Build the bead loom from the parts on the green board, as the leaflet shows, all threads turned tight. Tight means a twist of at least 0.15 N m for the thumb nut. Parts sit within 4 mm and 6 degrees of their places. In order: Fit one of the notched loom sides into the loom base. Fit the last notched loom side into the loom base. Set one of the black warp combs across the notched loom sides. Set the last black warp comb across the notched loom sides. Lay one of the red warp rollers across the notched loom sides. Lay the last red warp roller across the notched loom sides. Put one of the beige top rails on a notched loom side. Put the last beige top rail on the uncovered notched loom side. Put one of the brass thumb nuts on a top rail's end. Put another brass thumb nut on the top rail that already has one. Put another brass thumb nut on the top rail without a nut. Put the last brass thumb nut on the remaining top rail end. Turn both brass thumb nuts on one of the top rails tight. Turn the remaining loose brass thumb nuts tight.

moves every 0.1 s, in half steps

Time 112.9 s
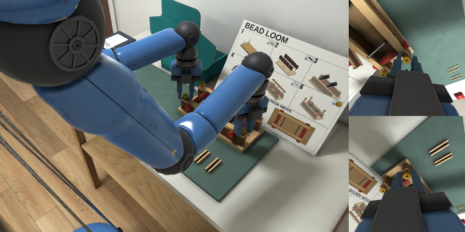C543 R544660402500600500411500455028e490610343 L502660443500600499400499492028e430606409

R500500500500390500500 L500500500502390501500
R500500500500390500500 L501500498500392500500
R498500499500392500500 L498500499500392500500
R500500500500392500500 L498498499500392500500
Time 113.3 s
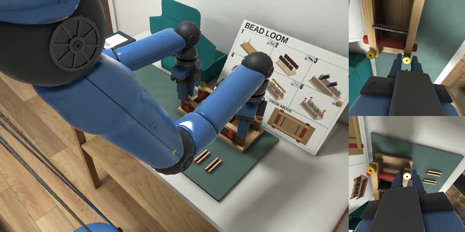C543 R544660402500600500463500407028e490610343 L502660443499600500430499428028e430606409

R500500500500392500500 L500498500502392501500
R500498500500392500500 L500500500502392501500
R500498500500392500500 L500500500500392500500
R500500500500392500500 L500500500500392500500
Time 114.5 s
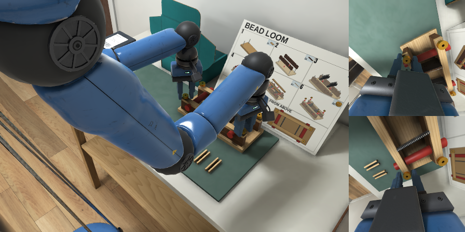C543 R544660402500600500581500558028e490610343 L502660443499600499597501523028e430606409

R498498499500392500500 L500498500502392501500
R498498499500392500500 L500500500501392498500
R500500500500392500500 L498500499501392498500
R500500500500392500472 L498500499500392500472
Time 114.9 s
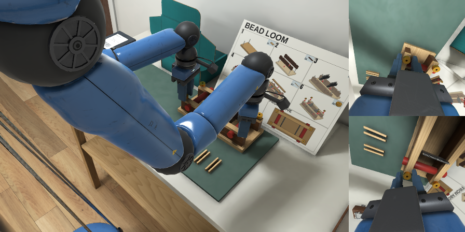C543 R544660402500600500513500599028e490610343 L502660443500600500550500587028e429606409

R500498500500392500500 L500498500502392501500
R500500500500398500500 L500498500502398501500
R500500500502436501500 L501500498500436500500
R500500500502478501500 L500500500
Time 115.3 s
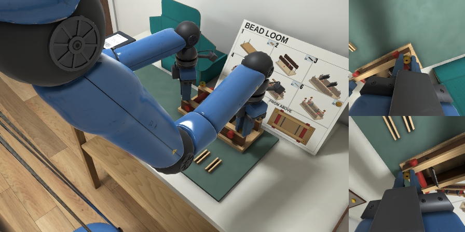C543 R544660402500600499450500586019e491610343 L502660443499600500486500599020e430606409

hold
hold
hold
hold
R500500500500546500500 L500500500500546500500
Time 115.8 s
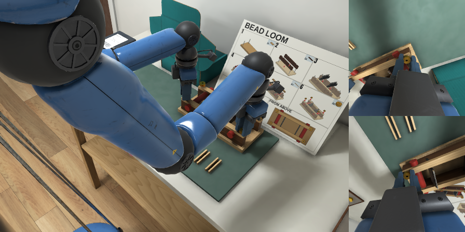C543 R544660402500600500450500587019e491610343 L502660443499600500487500599020e430606409

R500500500500592500500 L500500500500592500500
R500500500500606500500 L500500500498606499500
R500500500500608500500 L500500500498608499500
R500500500500608500500 L500500500498608499500
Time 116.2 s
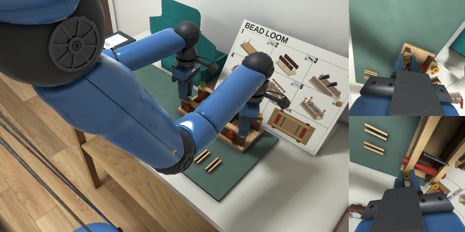C543 R544660402500600500528500596019e490610343 L502660443500600500563500578020e430606409

R500500500500608500500 L500500500500608500500
R500500500500608500500 L500500500499608502500
R500500500500610500500 L500500500499608502500
R500500500500610500500 L500500500499608502500
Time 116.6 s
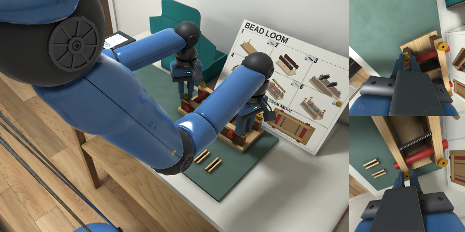C543 R544660402500600500590500544019e490610343 L502660443500600500600500507020e430606409

R500500500499608502500 L500500500499608502500
R500500500499608502500 L500500500497610501500
R500500500500608500500 L498500499497610501500
R500500500500608500500 L498500499500608500500
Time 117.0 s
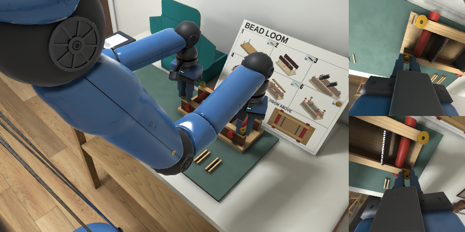C543 R544660402500600500594500465019e490611343 L502660443499600500573500432020e430606409

R500500500499608502500 L498500499500608500500
R500500500499608502500 L498500499500608500500
R500500500500608500500 L498500499498608499500
R500500500500610500500 L500500500498608499500
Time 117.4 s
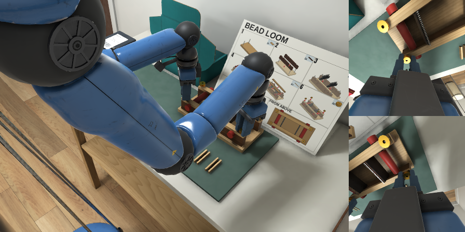C543 R544660402500600500538500408019e490610343 L502660443500600500500500400020e430606409

R500500500500608500500 L500500500499608502500
R500500500500608500500 L500500500499608502500
R500500500500608500500 L500500500498608499500
R500500500499608502500 L500500500498608499500
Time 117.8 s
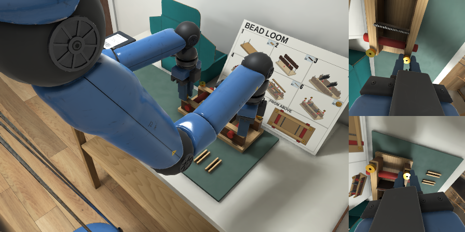C543 R544660402500600500458500409019e490611343 L502660443500600500427500432020e430606409

R500500500499608502500 L500500500500608500500
R500500500500610500500 L500500500500610500500
R500500500498608499500 L500500500500610500500
R500500500497608501500 L500500500500608500500
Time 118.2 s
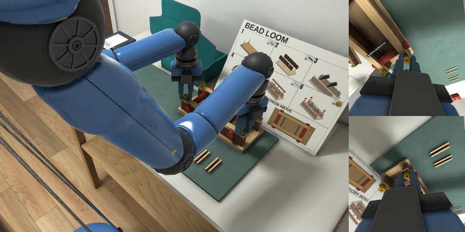C543 R544660402500600500405500469019e490610343 L502660443500600500400500508020e430606409

R500500500500608500510 L500500500499608502510
R500500500500608500500 L500500500499608502508
R500500500500594500500 L500500500498594499500
R500500500500518500500 L500500500500518500500
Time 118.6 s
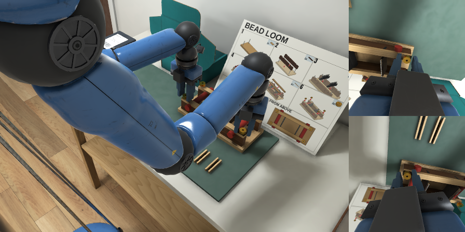C543 R544660402500600500406500535028e490610343 L502660443500600500427500569030e430606409

R498500499500436500500 L500500500500436500500
R498498499500398500500 L500500500500398500500
R500498500500392500500 L498500499500392500500
R500500500500392500500 L498498499502390501500
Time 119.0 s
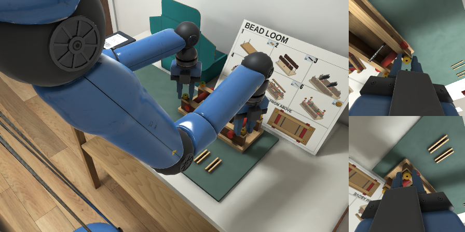C543 R544660402500600500403500474029e490611343 L502660443500600499401500513028e430606409

R500500500500392500500 L500498500502390501500
R500500500500392500500 L500498500500392500500
R500500500500392500500 L500500500500392500500
R498498499500390500500 L500500500500392500500
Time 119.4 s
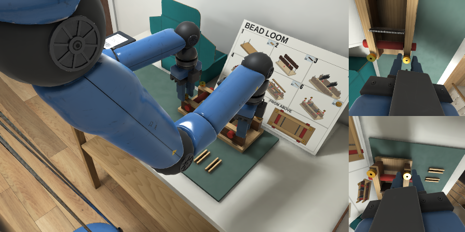C543 R544660402500600500463500407029e490610343 L502660443500600500431499428028e430606409

R498498499500390500500 L500500500500392500500
R500500500500392500500 L498500499502392501500
R500500500500392500500 L498500499502392501500
R500498500500392500500 L500498500500392500500
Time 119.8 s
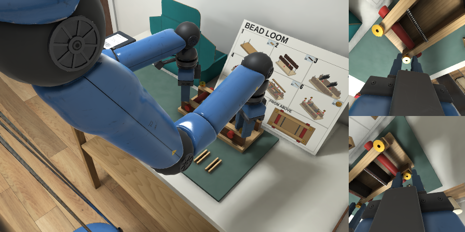C543 R544660402500600500543500410029e490611343 L502660443499600500505500400028e430606409

R500500500500392500500 L500498500500392500500
R500500500500392500500 L500500500500392500500
R500500500500392500500 L500500500500392500500
R500498500500392500500 L500500500500392500500
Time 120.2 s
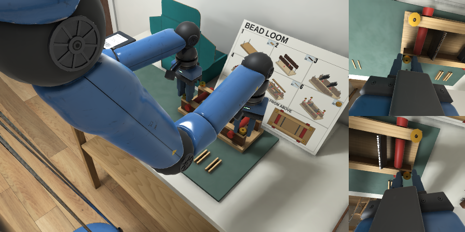C543 R544660402500600500592500461029e490610343 L502660443499600500570500428028e430606409

R500498500500392500500 L500498500500392500500
R498500499500392500500 L500498500502392501500
R498500499500392500500 L500500500502392501500
R500500500500392500500 L498500499500392500500
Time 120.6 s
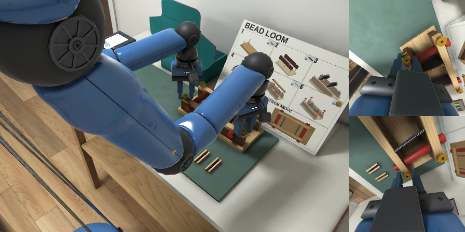C543 R544660402500600500587500550029e490610343 L502660443499600500599501512028e430606409

R500498500500392500500 L498500499500392500500
R500498500500392500500 L500500500500392500500
R500500500500392500500 L500498500502392501500
R500500500500392500500 L500498500502392501500
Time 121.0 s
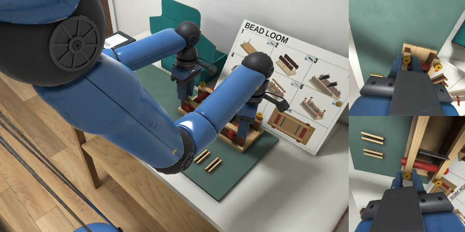C543 R544660402500600500523500597029e490610343 L502660443499600500558501581028e430606409

R500500500502392501472 L500500500501390498472
R498498499502392501500 L500500500501392498500
R498498499500398500500 L498500499500400500500
R500500500501436498500 L500498500500438500500
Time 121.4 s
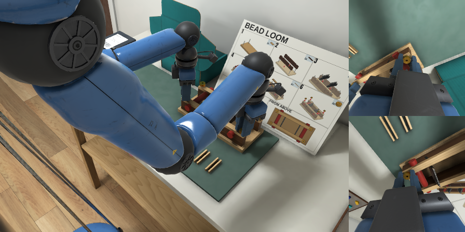C543 R544660402500600500450500586020e490610343 L502660443500600499487500599020e429606409

R500500500 L500500500500478500500
R500500500500498500500
hold
hold
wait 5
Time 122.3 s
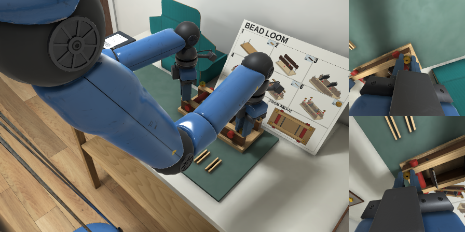C543 R544660402500600500447500585019e490610343 L502660443500600499483500599019e430606409

R500500500500546500500 L500500500500546500500
R500500500500590500500 L500500500500590500500
R500500500500606500500 L501500498500606500500
R500500500500608500500 L501500498500608500500
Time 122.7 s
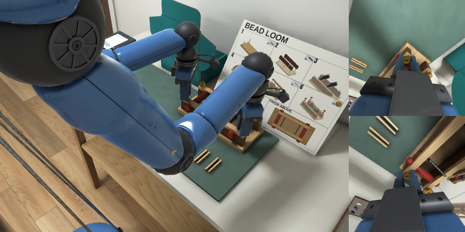C543 R544660402500600500497500600019e490610343 L502660443499600500536500593019e430606409

R500500500500608500500 L500500500500608500500
R500500500500608500500 L500500500500608500500
R500500500499608502500 L500500500498608499500
R500500500499608502500 L501500498498610499500
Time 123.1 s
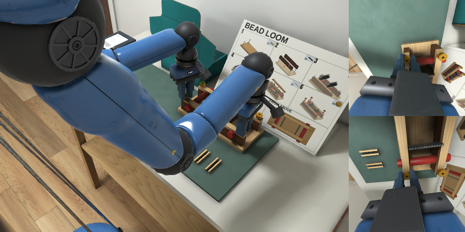C543 R544660402500600500571500570019e490610343 L502660443500600500593500537019e430606409

R500500500500608500500 L501500498500608500500
R500500500500610500500 L501500498500608500500
R500500500500610500500 L500500500500608500500
R500500500500608500500 L500500500500608500500
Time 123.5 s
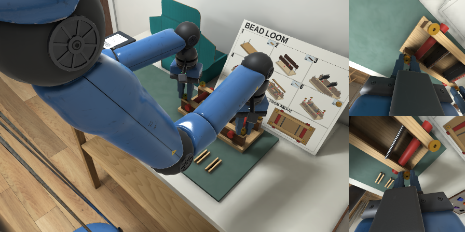C543 R544660402500600500600500495019e490611343 L502660443500600500590500457019e430606409

R500500500499608502500 L500500500499608502500
R500500500499608502500 L500500500499610502500
R500500500500608500500 L500500500498610499500
R500500500500608500500 L501500498498608499500
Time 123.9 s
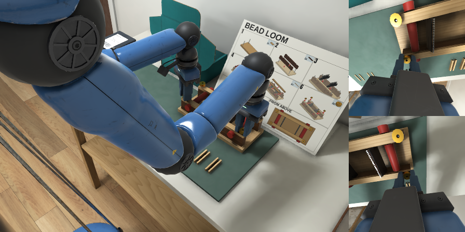C543 R544660402500600500564500423019e490610343 L502660443499600500530500405019e430606409

R500500500500608500500 L501500498500608500500
R500500500500608500500 L500500500500608500500
R500500500500608500500 L500500500500608500500
R500500500500610500500 L500500500498608499500
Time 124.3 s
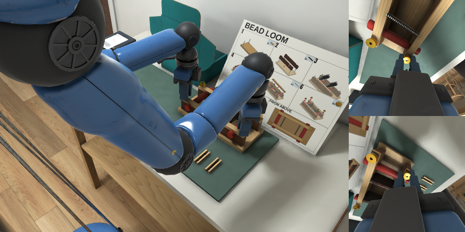C543 R544660402500600500488500401019e490610343 L502660443499600500450500413019e430606409

R500500500500608500500 L500500500498608499500
R500500500499608502500 L500500500500608500500
R500500500499608502500 L500500500500608500500
R500500500500608500500 L500500500500608500500
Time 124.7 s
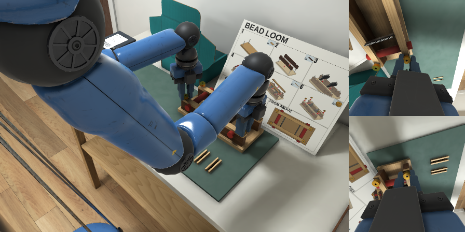C543 R544660402500600500419500442019e490610343 L502660443500600500403500477019e430606409

R500500500500608500500 L500500500500610500500
R500500500500608500510 L500500500499610502510
R500500500500610500509 L500500500499608502509
R500500500500594500500 L500500500500592500500
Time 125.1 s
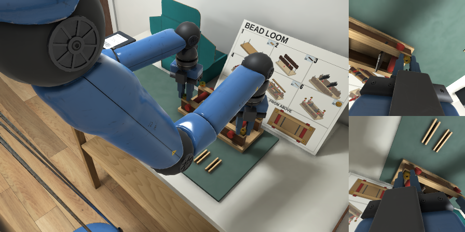C543 R544660402500600500402500520019e490611343 L502660443499600500417499556022e430606409

R500500500500516500500 L500500500500516500500
R500500500500436500500 L500500500500436500500
R500498500500400500500 L500498500500400500500
R498498499500392500500 L500498500500392500500
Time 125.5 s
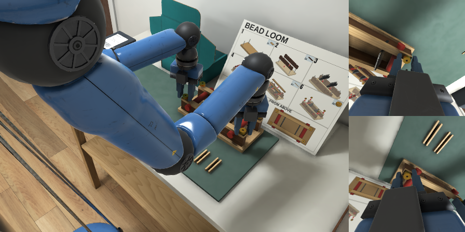C543 R544660402500600500400500494028e490611343 L502661443499600500406499533028e430606409

R498500499500392500500 L500500500500392500500
R500500500500392500500 L500500500502392501500
R500500500500392500500 L498500499502392501500
R500498500500392500500 L501498498500392500500
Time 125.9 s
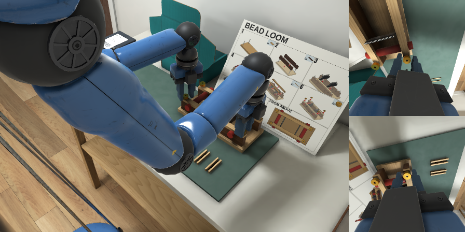C543 R544660402500600500429500430028e490610343 L502661443499600500407499462028e430606409

R500500500500392500500 L500500500500392500500
R500500500500392500500 L500500500500392500500
R498500499500392500500 L498500499502394501500
R500498500500392500500 L498498499502392501500
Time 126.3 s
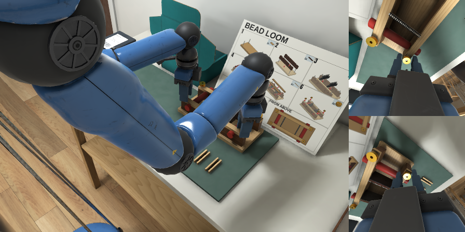C543 R544660402500600500513500401028e490610343 L502661443499600500474500404028e430606409

R500498500500392500500 L500498500500392500500
R500498500500392500500 L500500500500392500500
R498500499500392500500 L500500500500392500500
R500500500500392500500 L500500500500392500500
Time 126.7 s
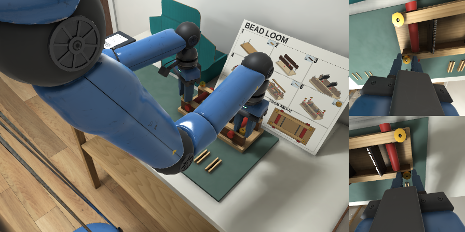C543 R544660402500600500581500442028e490610343 L502661443499600500553500415028e430606409

R500500500500392500500 L500500500502392501500
R500500500500392500472 L500498500502392501472
R498500499500392500500 L500498500500392500500
R500498500500400500500 L498500499500400500500
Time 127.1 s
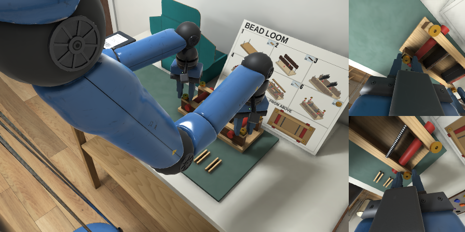C543 R544660402500600500598500520028e490610343 L502660443499600500598501481028e430605409

R500498500500436500500 L498500499500438500500
hold
hold
L500498500501500498500
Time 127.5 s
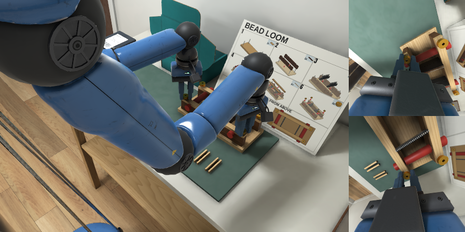C543 R544660402500600500589500546020e490610343 L502661443499600499600501508018e430606409

hold
L500498500500500500500
hold
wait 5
R500496500500538500500 L500498500500538500500
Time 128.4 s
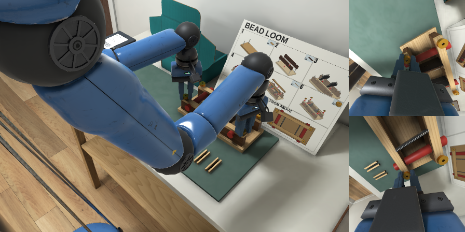C543 R544660402500600500589500546020e490610343 L502661443499600500600501508018e430606409

R500496500500576500500 L500498500500576500500
R500498500500590500500 L500498500500590500500
R500498500500590500500 L500498500500590500500
R500498500500590500500 L500498500498590499500
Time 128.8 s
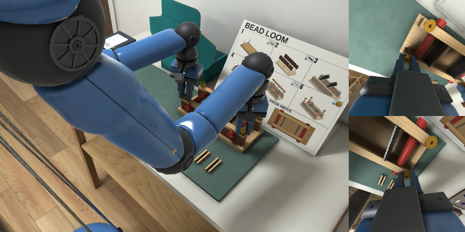C543 R544660402500600500599500486020e490610343 L502661443499600500586501448018e430606409

R500498500500592500500 L500498500498590499500
R500498500500592500500 L500498500500590500500
R500498500501592498500 L500498500500592500500
R500498500501592498500 L499498497500592500500
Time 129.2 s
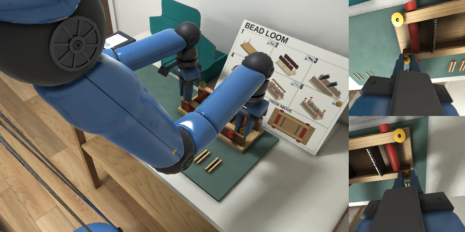C543 R544660402499600500574500433020e490610343 L502661443499600500542500409018e430606409

R498498499500586500500 L499498497498586499500
R498498499500554500500 L499496497498554499500
R498498499 L499496497500522500500
hold
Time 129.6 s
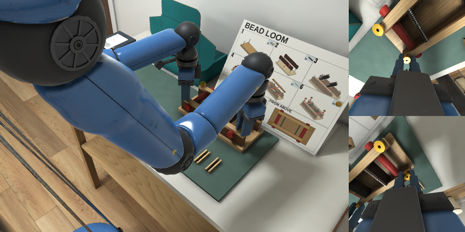C543 R544660402500600500533500406019e490611343 L502661443499600500495500400019e430606409

hold
R498498499500540500500 L501498496498538499500
R498498499500570500500 L501498496498568499500
R498498499500552500500 L499498494500552500500
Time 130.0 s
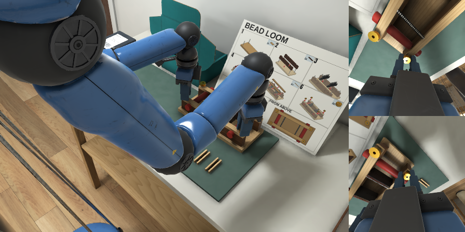C543 R544660402500600500509500400019e490610343 L502661443500600500470500405020e430606409

hold
hold
hold
L499498494497538501500
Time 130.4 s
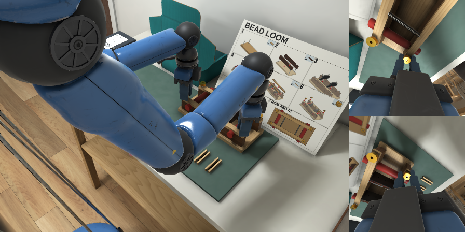C543 R544660402500600500501500400019e490610343 L502661443500600501462500408020e430606409

L499498494497568501500
L498498496500548500500
L498498496500518500500
hold
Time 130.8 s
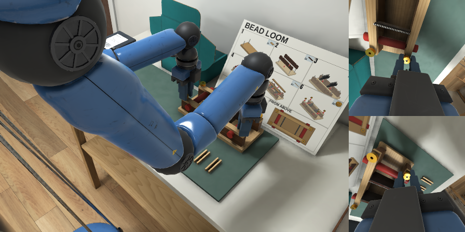C543 R544660402500600500501500400019e490610343 L502660443500600500435500424019e430606409

hold
L498498496499546502500
L498498496497590501500
L498498496497606501500
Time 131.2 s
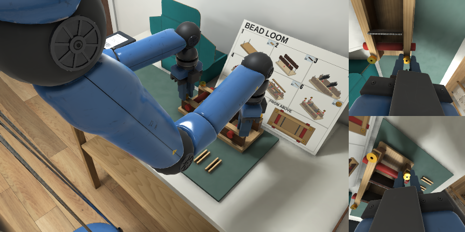C543 R544660402500600500500500400019e490610343 L502660443499600500419500441020e430606409

L497498498500602500500
R496496495 L494498494500564500500
R490496491 L488496489500522500500
R482496483 L481496482
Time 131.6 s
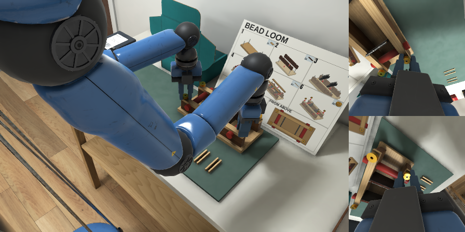C543 R543660401500600500500500400019e489611342 L501660442500600500400500494019e429607408

R478496478 L477496477
R476496474 L475496473
R478496476 L475496476
R483496482 L481498482
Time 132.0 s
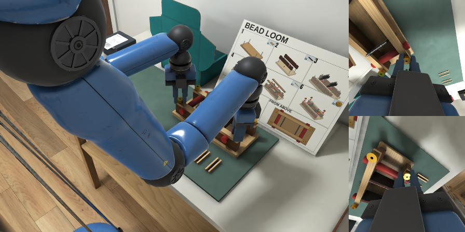C543 R538660396500600500500500400019e485614338 L496660437500600500400500494019e424610405

R489498488 L486498488
R494498494 L493500493
hold
L497498498
hold
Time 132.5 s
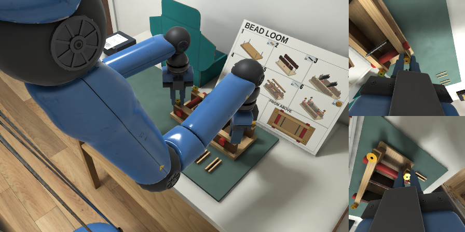C543 R537660395500600500500500400019e484615336 L495660436500600500400500495019e422611404

L498498499500500500500
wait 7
R498498499500502500511 L498498499500500500511
hold
hold
hold
